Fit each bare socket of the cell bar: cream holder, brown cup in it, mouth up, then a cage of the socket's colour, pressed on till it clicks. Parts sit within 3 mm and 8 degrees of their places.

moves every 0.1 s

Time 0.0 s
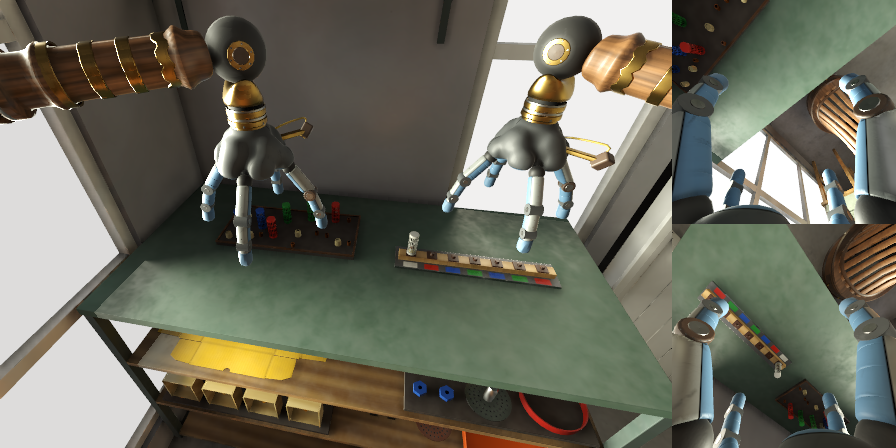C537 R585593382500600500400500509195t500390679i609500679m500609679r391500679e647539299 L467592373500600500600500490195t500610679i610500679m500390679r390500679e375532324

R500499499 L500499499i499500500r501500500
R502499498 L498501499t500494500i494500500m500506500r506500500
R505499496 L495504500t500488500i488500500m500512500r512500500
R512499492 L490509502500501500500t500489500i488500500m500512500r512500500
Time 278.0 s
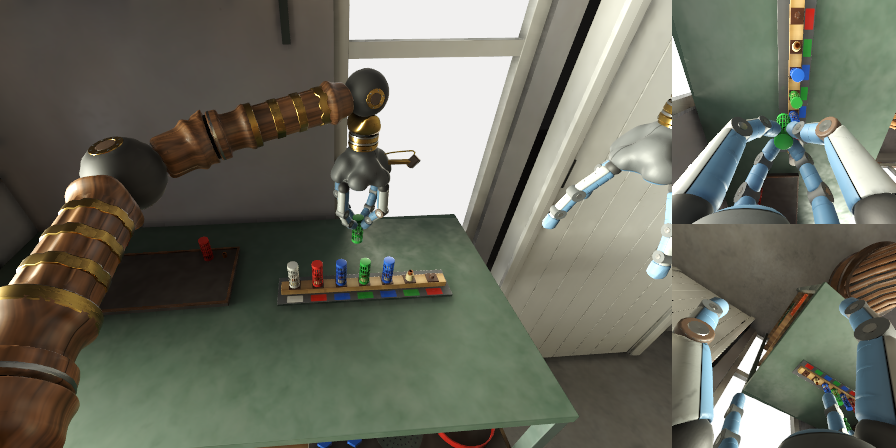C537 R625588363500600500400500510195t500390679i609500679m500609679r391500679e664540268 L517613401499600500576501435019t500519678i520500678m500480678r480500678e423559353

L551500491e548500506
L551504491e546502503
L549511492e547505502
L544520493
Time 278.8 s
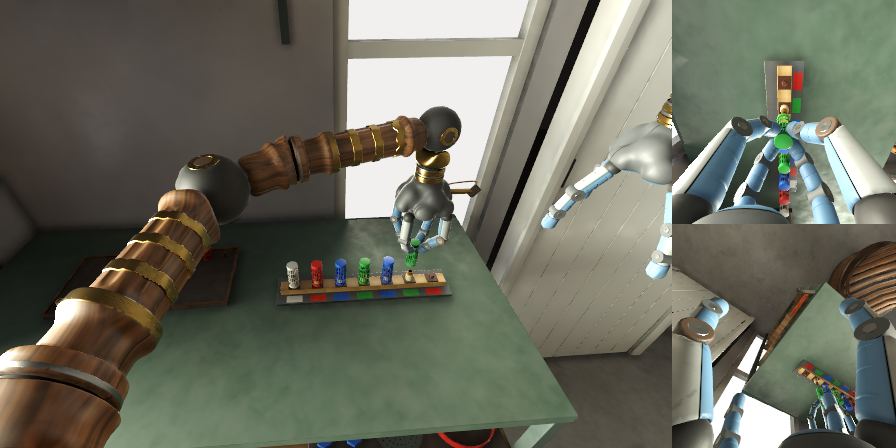C537 R625588363500600500400500510195t500390679i609500679m500609679r391500679e663539268 L549630396499600500576501435019t500519678i520500678m500480678r480500678e453566355

L501517498
L500509498
L499503499
hold
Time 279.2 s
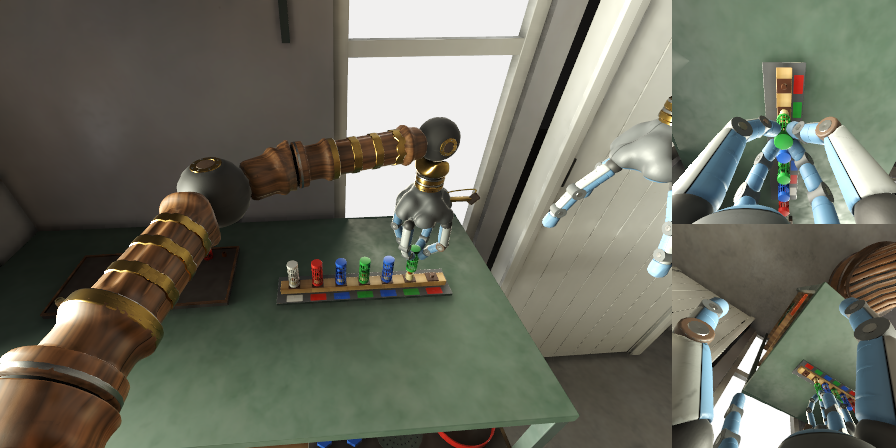C537 R625588363500600500400500510195t500390679i609500679m500609679r391500679e663539268 L549633396499600500576501435019t500519678i520500678m500480678r480500678e453568355

hold
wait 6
L498499499
L497499499
hold
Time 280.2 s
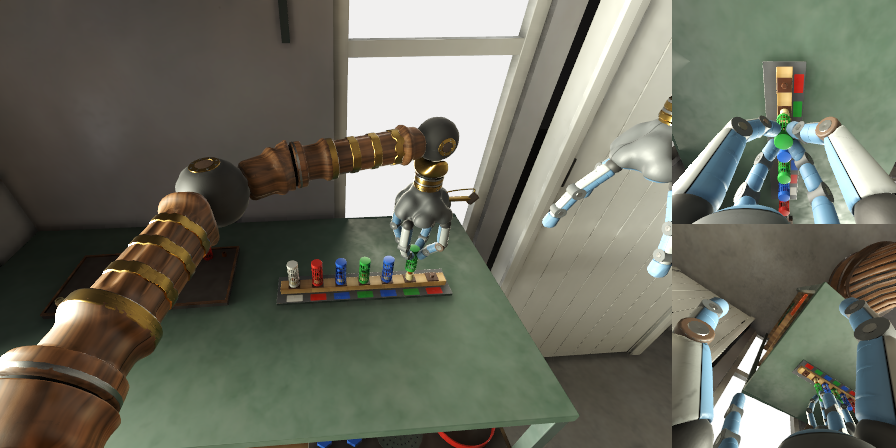C537 R625588363500600500400500510195t500390679i609500679m500609679r391500679e663539268 L549633396500600500576501435019t500519678i520500678m500480678r480500678e452568355

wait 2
L499500498t500480488m500530481
L499502497i473500483r528500482
L499504498
L499504499
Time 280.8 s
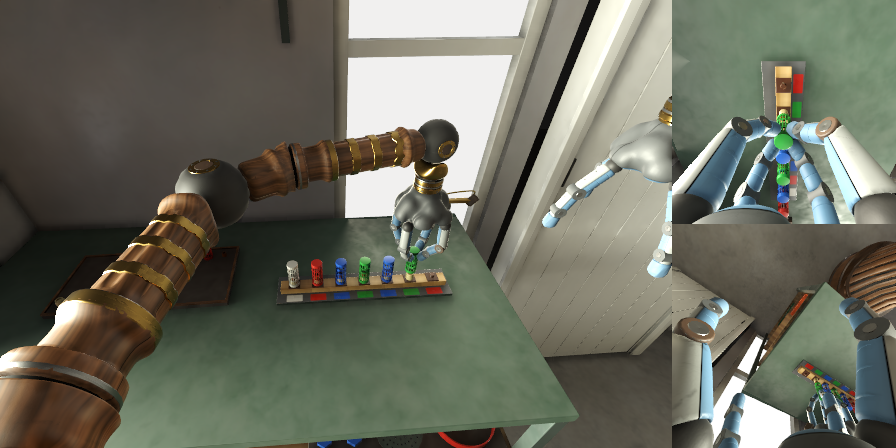C537 R625588363500600500400500510195t500390679i609500679m500609679r391500679e663539268 L549634396500600500576501435019t500519678i520500678m500480678r480500678e452568355

L499504499
L499504499
L499504499
L499504499
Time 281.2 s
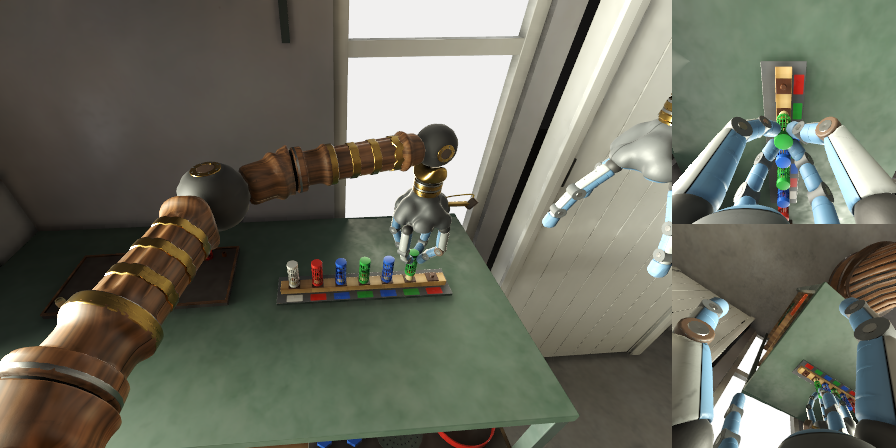C537 R625588363500600500400500510195t500390679i609500679m500609679r391500679e663539268 L549637396500600500576501435019t500519678i520500678m500480678r480500678e452570355

L499504499
L499504498
L499504498
L499504499
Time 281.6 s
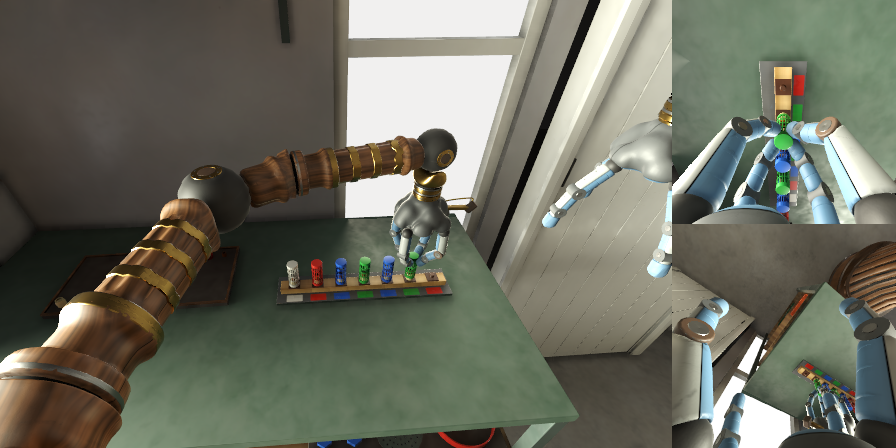C537 R625588363500600500400500510195t500390679i609500679m500609679r391500679e663539268 L549638396500600500576501435019t500519678i520500678m500480678r480500678e452571355

L499504499
L499504499
L498503499
L498502499
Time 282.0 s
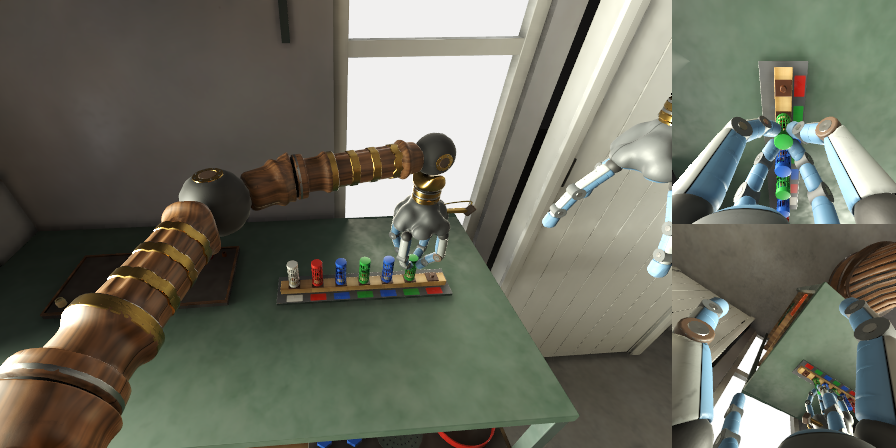C537 R625588363500600500400500510195t500390679i609500679m500609679r391500679e663539268 L549641396500600500576501435019t500519678i520500678m500480678r480500678e452572355

L499502499
L499504499
L499505499
L498506499
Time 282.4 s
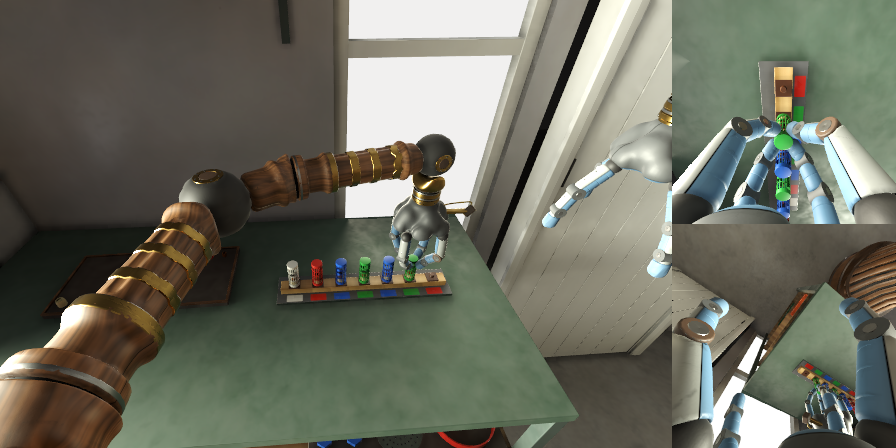C537 R625588363500600500400500510195t500390679i609500679m500609679r391500679e663539269 L549641396500600501576501435019t500519678i520500678m500480678r481500678e452573355

L498508499
L499509499
L499510499
L498512499
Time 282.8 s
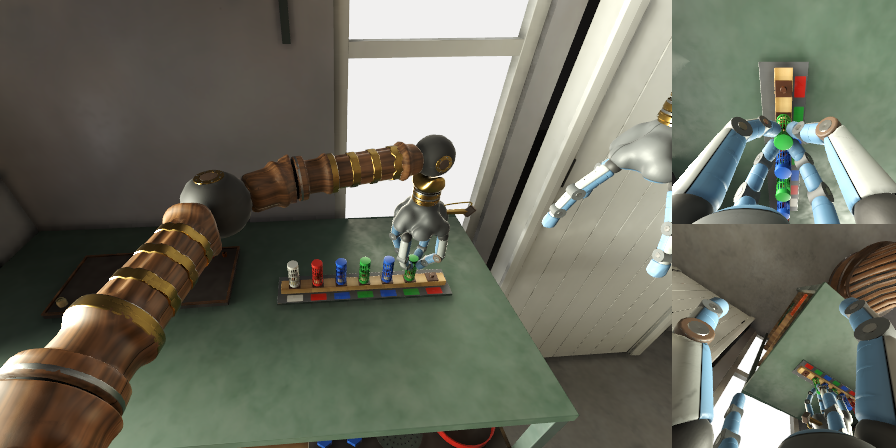C537 R625588364500600500400500510195t500390679i609500679m500609679r391500679e664539269 L549641397500600501576501435019t500519678i520500677m500480678r481500678e453573356

L498513499
L498514499
L498515498
L499500500500500500500
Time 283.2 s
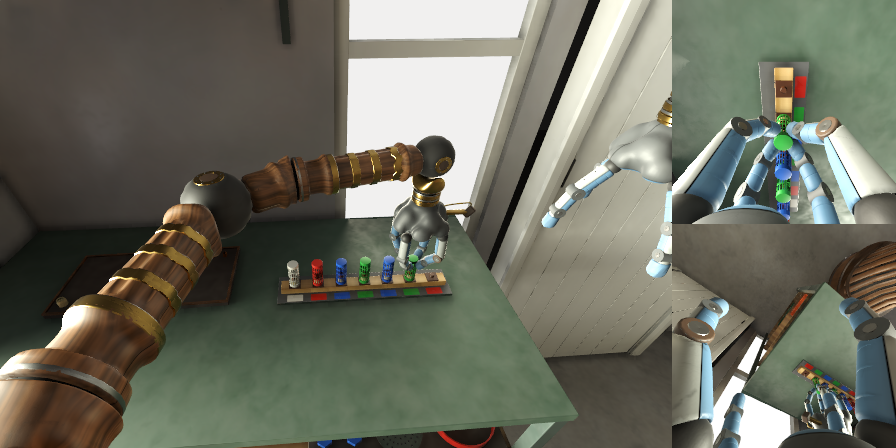C537 R625588364500600500400500510195t500390679i609500679m500609679r391500679e664539270 L549642397500600501576501435019t500518678i520500678m500480678r481500678e453574356

L499500499
hold
hold
hold
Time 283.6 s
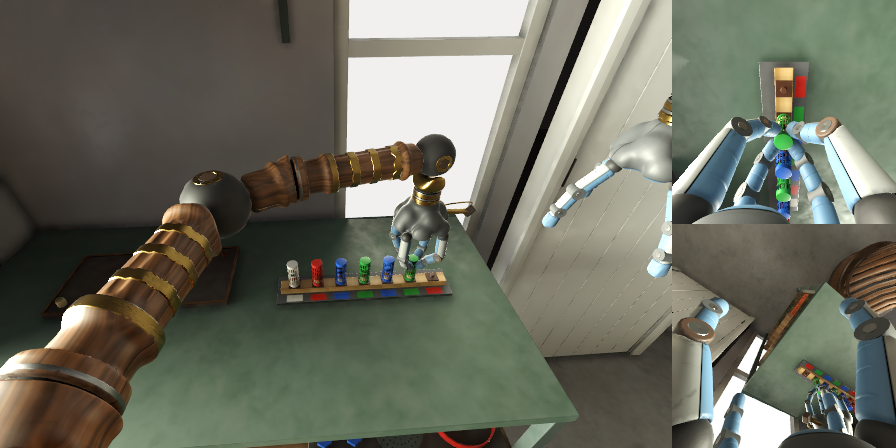C537 R625588363500600500400500510195t500390679i609500679m500609679r391500679e663539269 L549641396500600501576501435019t500519678i520500678m500480678r481500678e452573355

hold
L498499498499500500500
L498498498
L498498498500500500500i472500482m500529481r528500482
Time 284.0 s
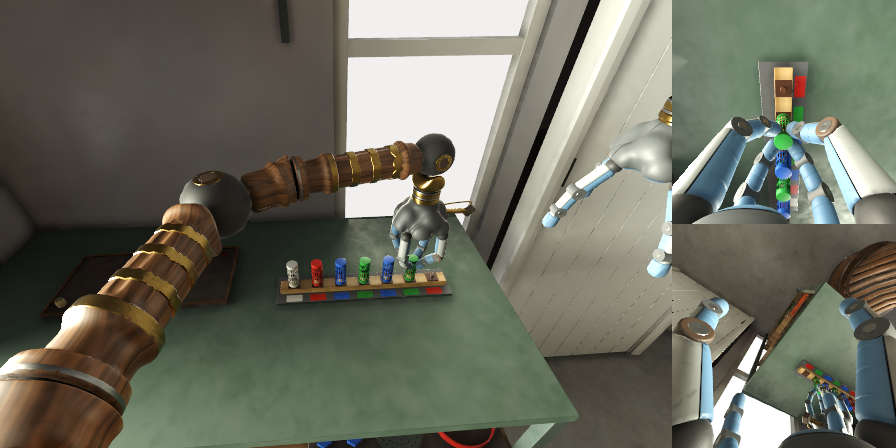C537 R625588363500600500400500510195t500390679i609500679m500609679r391500679e663539268 L549641396500600500576500435019t500519678i520500678m500480678r481500678e452573355

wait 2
Lt500490494i485500492m500516492r515500492
L499499498t500501500i499500500m500501500r501500500
Li501500500m500499500r499500500
L499500498t500501500i501500500m500499500r499500500
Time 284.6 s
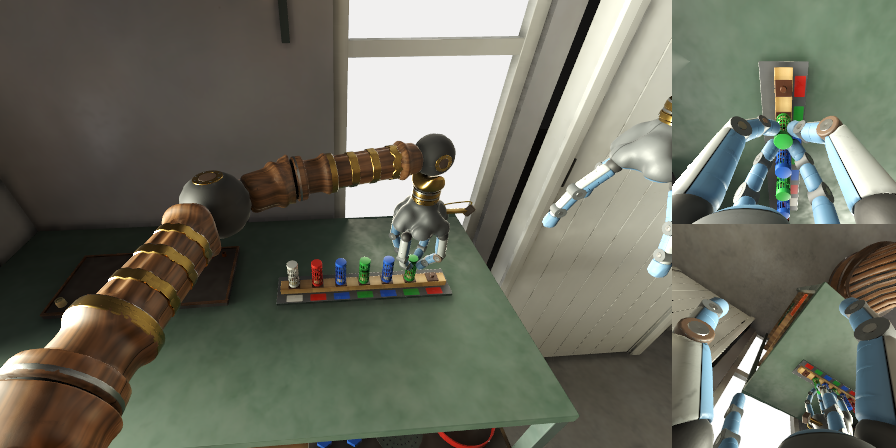C537 R625588363500600500400500510195t500390679i609500679m500609679r391500679e663539268 L549641396500600500576500435023t500521679i522500679m500478679r479500679e452573355

L499501499t500501499i501500499m500499499r498500499
L499502499t500502499i502500499m500498499r497500499
Lt500506500i505500500m499495500r494500500
Li506500501m499494500r495500501
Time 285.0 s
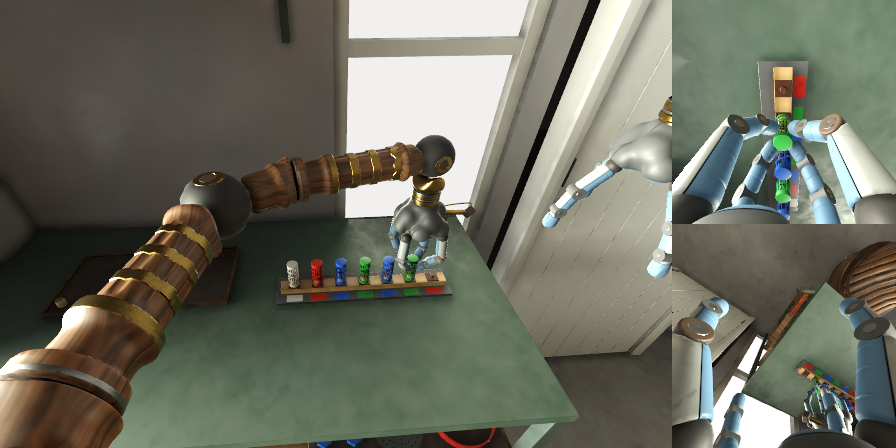C537 R625588363500600500400500510195t500390679i609500679m500609679r391500679e663539268 L549642396500600500576500435028t500523678i524500678m500476678r476500678e452574355

L499500499i504500501m500497500
Li501500500m500499500
hold
Li499500500
L498498499
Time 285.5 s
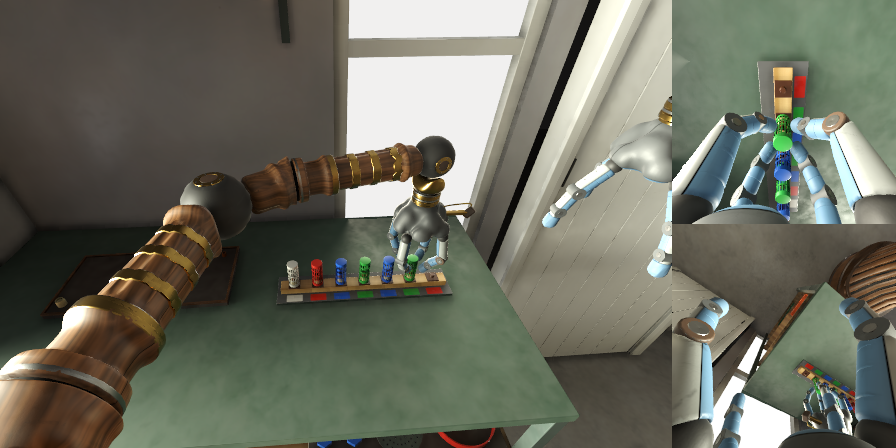C537 R625588363500600500400500510195t500390679i609500679m500609679r391500679e663539268 L549642396500600500576500435035t500527679i527500679m500472679r473500679e452574355

L498494499
L498489499
L495481498
L489475498e495487501
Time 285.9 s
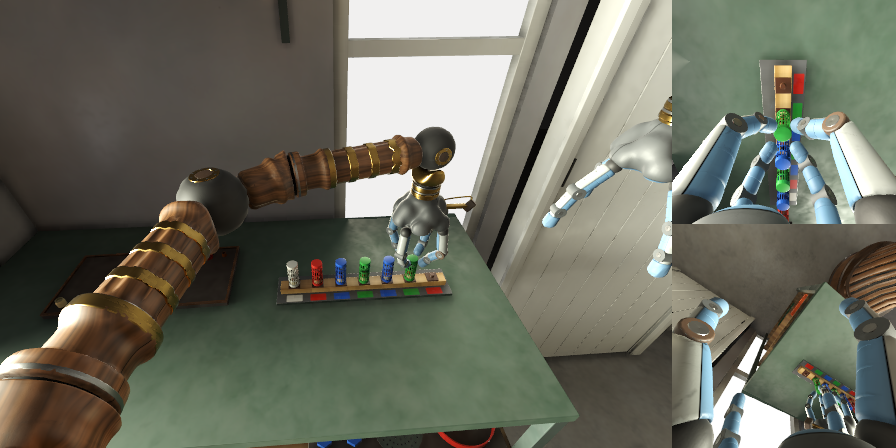C537 R625588363500600500400500510195t500390679i609500679m500609679r391500679e663539268 L548636396500600500576500435035t500527679i527500679m500472679r473500679e451572355

L476475497e481486501
L463479497e469490501
Re499503504 L453486496e459497500
L447490495e453498498
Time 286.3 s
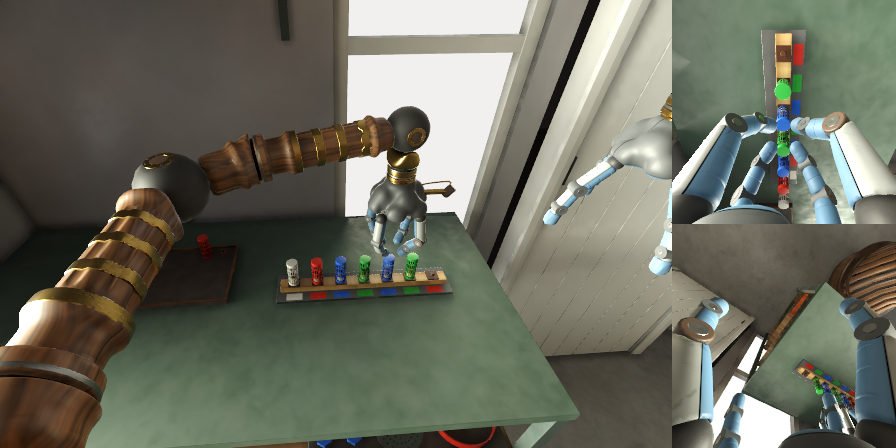C537 R625587363500600500400500510195t500390679i609500679m500609679r391500679e663539268 L531628394500600501576501435035t500527679i527500679m500472679r473500679e437567355

L444497494
L444502494
L445502495e454504491
L445502495e454502488
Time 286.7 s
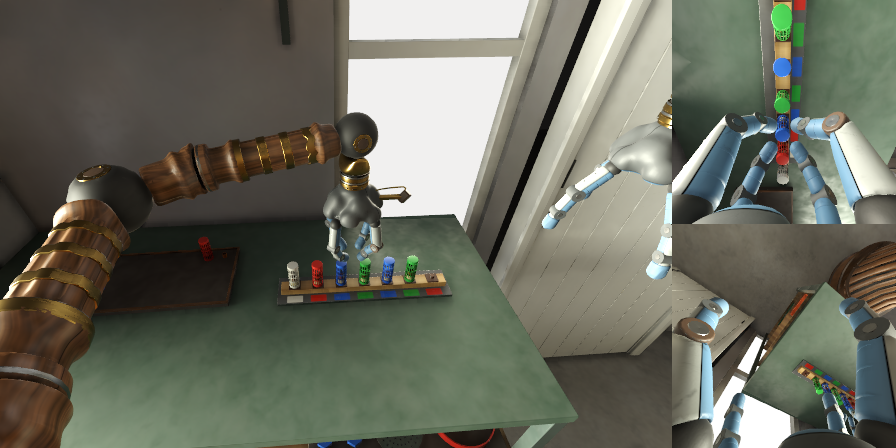C537 R625589363500600500400500510195t500390679i609500679m500609679r391500679e664540268 L511630393500600501576501435035t500527679i527500679m500472679r473500679e414569352

L445502495
L445504495
L445501495e458502482
L445502494e458502480
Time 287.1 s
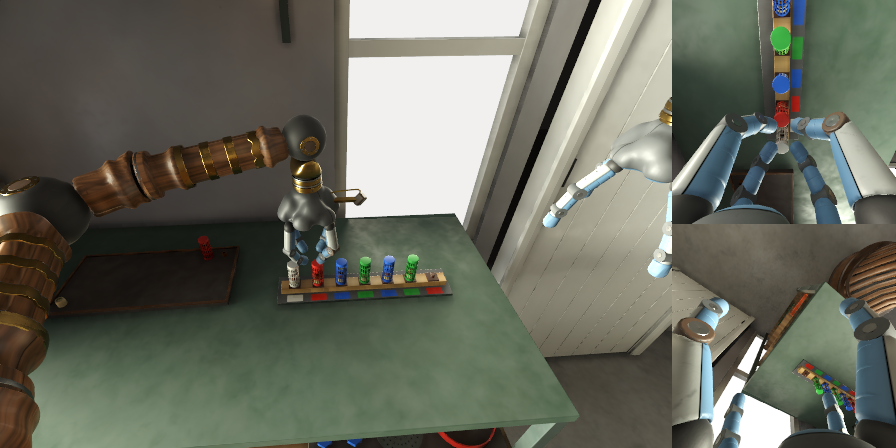C537 R625588363500600500400500510195t500390679i609500679m500609679r391500679e664539268 L484630390500600501576500435035t500527679i527500679m500472679r473500679e393570344

L445502495e459504478
L445502495e462504477
L445502495
L445502495e465503474
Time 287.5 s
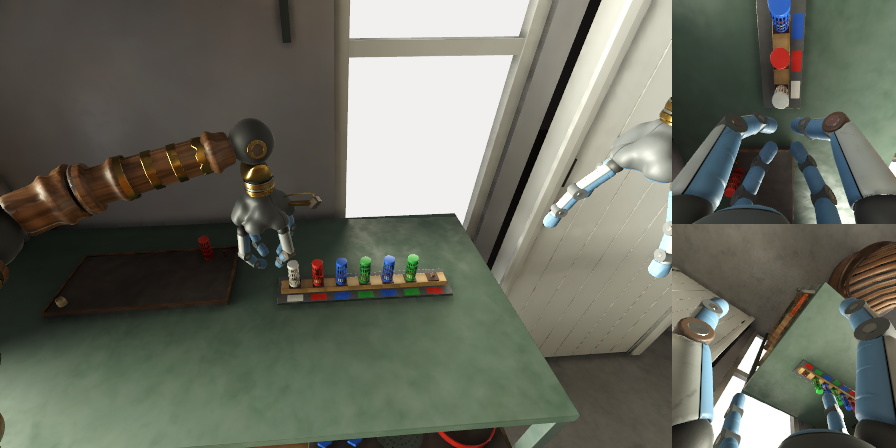C537 R626587363500600500400500510195t500390679i609500679m500609679r391500679e664539268 L460631388500600501576500435035t500527679i527500679m500472679r473500679e375571333

L445503495e467501472
L445502495
L446502495
L446503495e473503471
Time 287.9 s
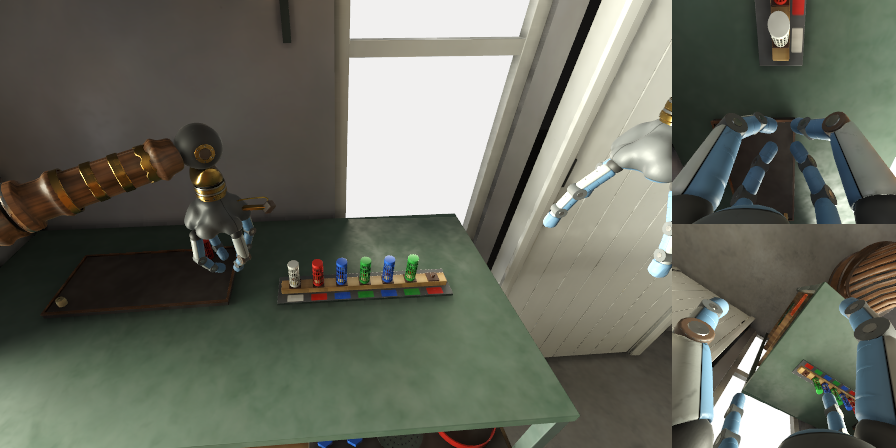C537 R626587363500600500400500510195t500390679i609500679m500609679r391500679e664539268 L437632386500600500576500435035t500527679i527500679m500472679r473500679e360573319

Re499500504 L446502495e475501470
L445502495e477502470
L446502495e479502470
L446504494e481503471
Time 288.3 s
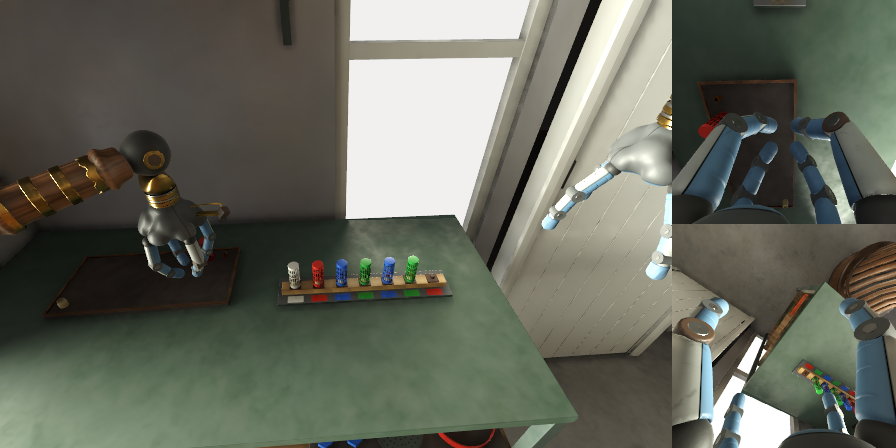C537 R626589363500600500400500510195t500390679i609500679m500609679r391500679e665540269 L413635385500600500576500435035t500527679i527500679m500472679r473500679e349576304

L446502495e483501473
R500500499e498502504 L446502495e485502474
L446500495e487501475
Re500498503 L446501494e489500476
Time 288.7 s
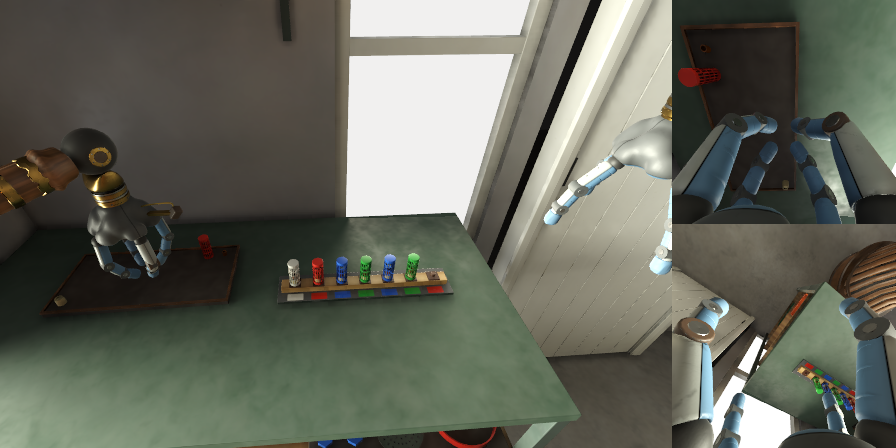C537 R626586363500600500400500510195t500390679i609500679m500609679r391500679e664538269 L389633383500600500576500435035t500527679i527500679m500472679r473500679e342572291

L447504494e490503478
Re500498503 L447501496e492500480
L446504495e493502482
Re500497503 L446501495e494499484
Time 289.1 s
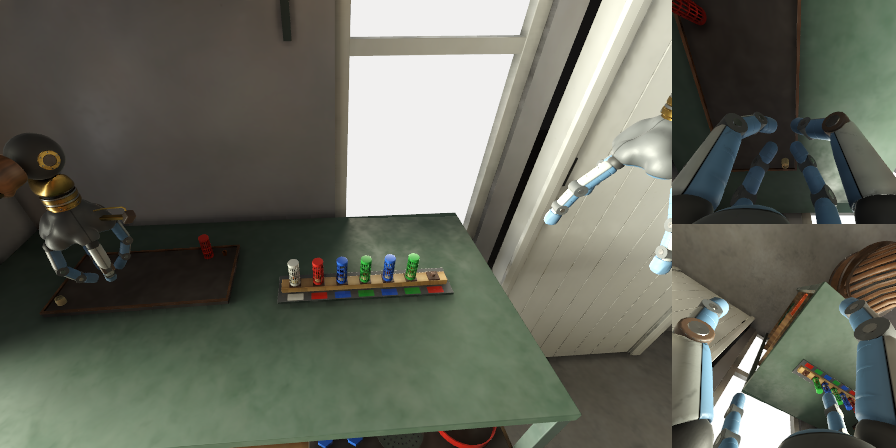C537 R626586364500600500400500510195t500390679i609500679m500609679r391500679e664539269 L368635381500600500576500435035t500527679i527500679m500472679r473500679e337574281

L447503494e495502486
Re500498503 L448500495e497498489
L453502494e498501492
L459500496e499499496
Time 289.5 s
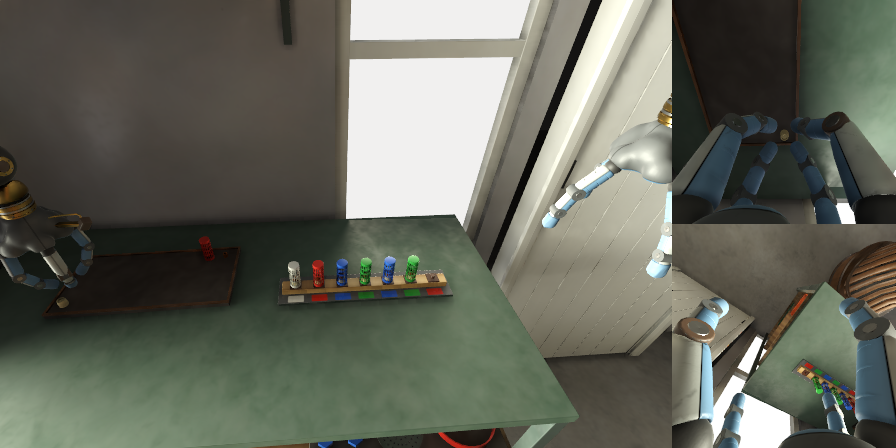C537 R626589364500600500400500509195t500390679i609500679m500609679r391500679e665540269 L343639379501600500576499435035t500527679i527500679m500472679r473500679e336576275

L467503496e499500496
L475500497
L483498498
L490498498
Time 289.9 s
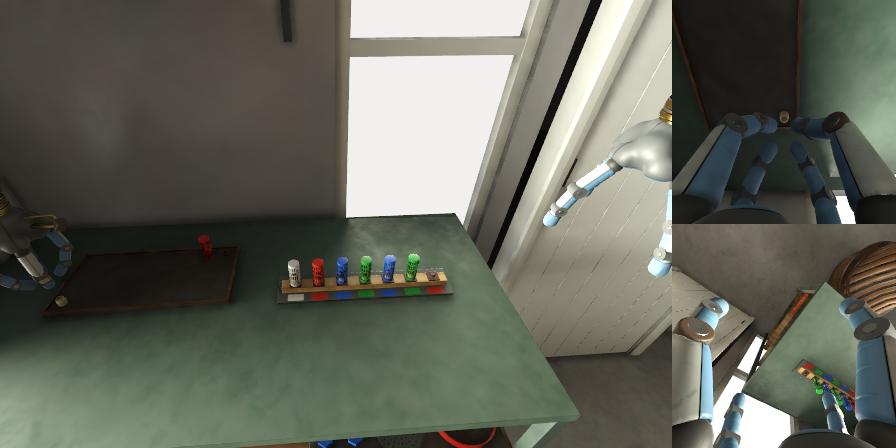C537 R626587364500600500400500510195t500390679i609500679m500609679r391500679e664539269 L333638378500600500576500435035t500527679i527500679m500472679r473500679e335575273

L496499498
hold
hold
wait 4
L502499499
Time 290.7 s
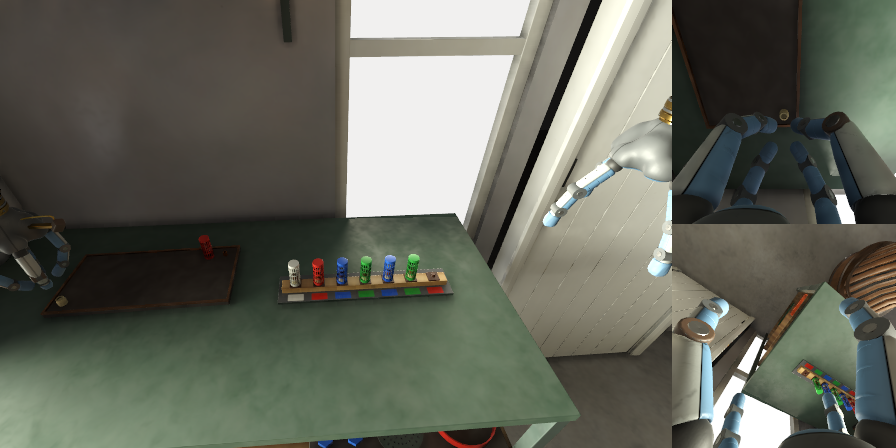C537 R626587364500600500400500510195t500390679i609500679m500609679r391500679e664539269 L332638378500600500576500435035t500527679i527500679m500472679r473500679e335575273

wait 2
L501498499
hold
L501499499t500499500i499500500m500501500r501500500
L501502499t500497499i495500498m500504498r505500498
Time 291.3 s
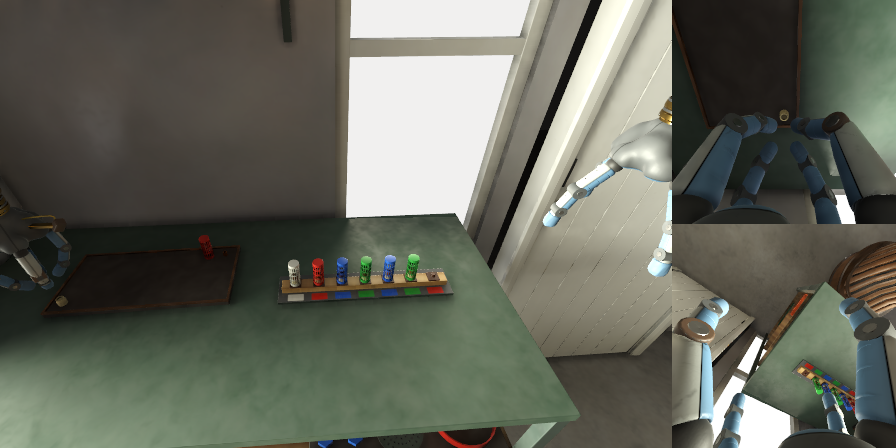C537 R626587364500600500400500510195t500390679i609500679m500609679r391500679e664539269 L332638378500600500576500435035t500527679i527500679m500473679r473500679e335575273

L501506499t500499500i499500500m500501500r501500500
L501513499
L501519499r498500501
L501524499e501512502
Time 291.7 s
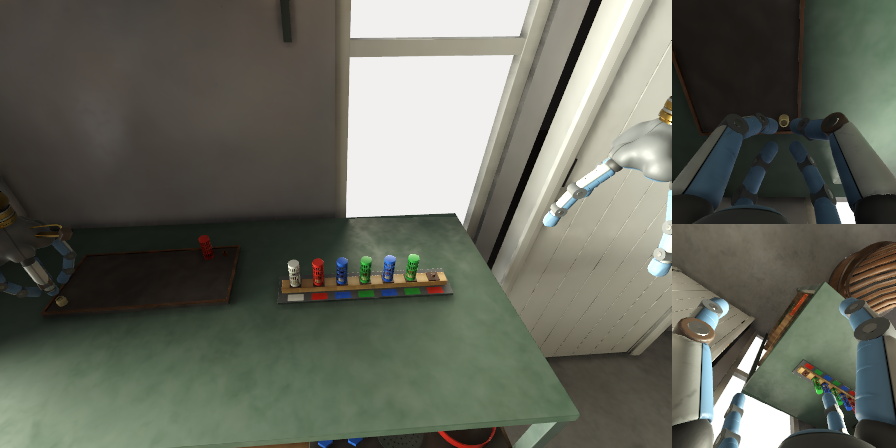C537 R626587364500600500400500510195t500390679i609500679m500609679r391500679e664539269 L333644378500600500576500435032t500526678i525500678m500474678r475500678e335578273

L500526499e502512502
L500522499e502511501
L501517499
L501513498
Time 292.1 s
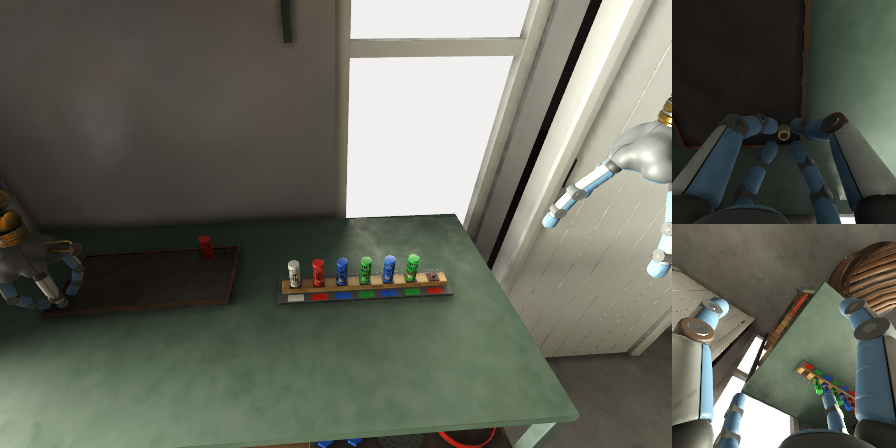C537 R626588364500600500400500510195t500390679i609500679m500609679r391500679e665539269 L333655378500600500576500435033t500526678i526500679m500474679r474500679e336583273

L501505499
L501502499
hold
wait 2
Lt500496500i496500500m500504500r504500500
